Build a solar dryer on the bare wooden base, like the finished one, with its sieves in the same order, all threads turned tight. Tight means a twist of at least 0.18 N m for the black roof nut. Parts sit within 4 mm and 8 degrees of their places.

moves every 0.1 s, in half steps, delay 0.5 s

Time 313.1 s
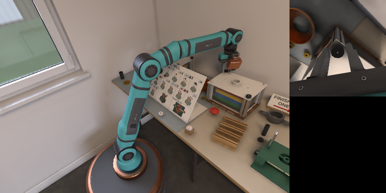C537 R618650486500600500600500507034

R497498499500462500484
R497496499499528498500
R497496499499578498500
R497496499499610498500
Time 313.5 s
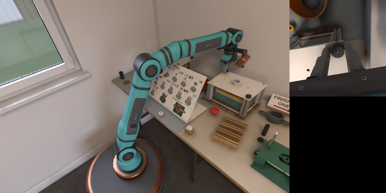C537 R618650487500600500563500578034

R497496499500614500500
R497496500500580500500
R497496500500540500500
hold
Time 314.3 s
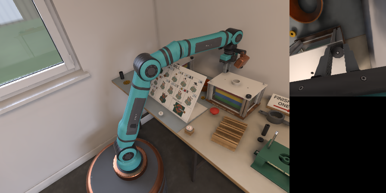C537 R618650486500600500589500545023

R498496499500566500500
R498496499500564500500
R498496500500546500500
hold
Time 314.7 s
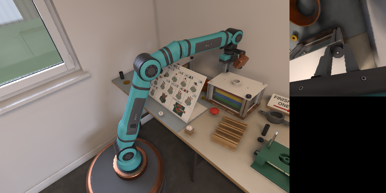C537 R618650487500600500591500542023

hold
hold
R498496500500458500511
R498496500500416500500
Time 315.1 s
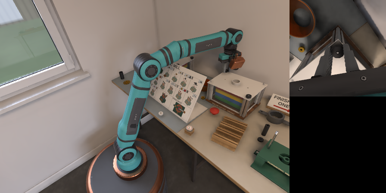C537 R618650486500600500600500506023

R498496500500382500500
R498498501500376500500
R497498501501376498500
R497498500501382498500
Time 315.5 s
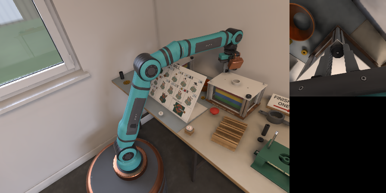C537 R618650486500600500600500508029

R497498500501418499500
R497498499500458500500
hold
hold
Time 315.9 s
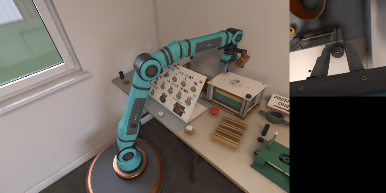C537 R618650487500600500568500573034

R497496499
R497496499500500500480
hold
hold
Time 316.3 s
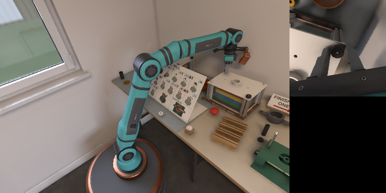C537 R618650487500600500537500593034

hold
hold
hold
R498498501500524500500
R498498501500546500500
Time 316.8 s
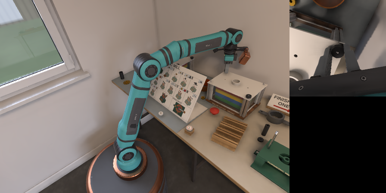C537 R618650487500600500537500593025

R498498501500566500500
R497498499500566500500
R497498499500546500500
hold
hold
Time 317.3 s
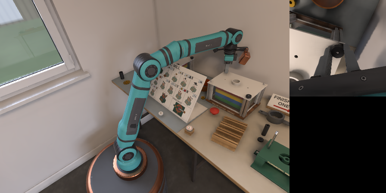C537 R618650486500600500548500588025

hold
R497496500500502500514
hold
hold
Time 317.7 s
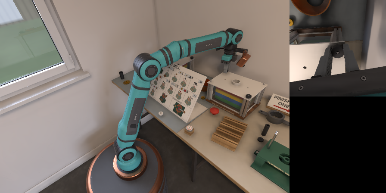C537 R618650487500600500571500570023

hold
hold
hold
R497486500
R497470500
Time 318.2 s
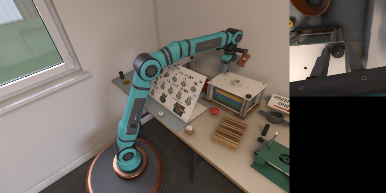C537 R618650487500600500572500570037

R489450500
R475436500
R451428502500490500500
R431424503500478500500
R415432503500468500500
R412440503500464500500
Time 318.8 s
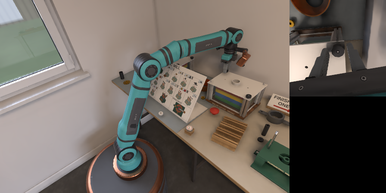C537 R618647487500600500572500570037

R422452503500468500500
R434460502500470500500
R432460502500468500500
R415456503500458500500
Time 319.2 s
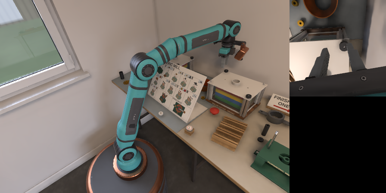C537 R610635487500600500566500575037

R388450504500446500500
R372448504500438500500
R363452503500432500500
R361460504500428500500
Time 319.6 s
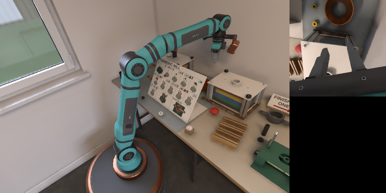C537 R596627487500600500550500587037

R361470504500426500500
R360478504500424502500
R361488504500424502500
R360496504500422502500
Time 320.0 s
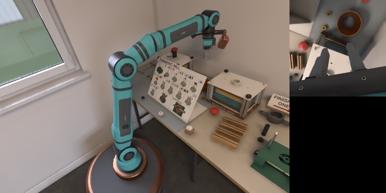C537 R577619488500600500519500598037

R362508502500422500500
R361516503502422501500
R363526503502424501500
R365534503502424501500
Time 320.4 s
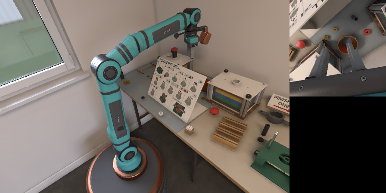C537 R553614489500600500474501597037

R367544503501426501500
R370552503501426502500
R369560503501428502500
R372568502501428502500
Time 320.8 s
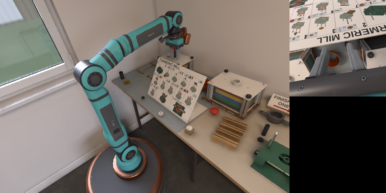C537 R529616490501600500432501573037

R375576504501432502500
R380584503500436502500
R394594503500442502500
R408600503500446502500
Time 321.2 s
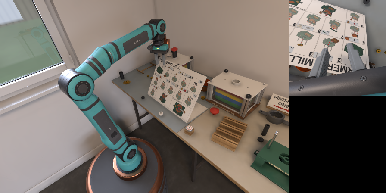C537 R505624490501600500406501535037

R429604503502456502500
R449606503502466502500
R469608500502480501500
R481610500
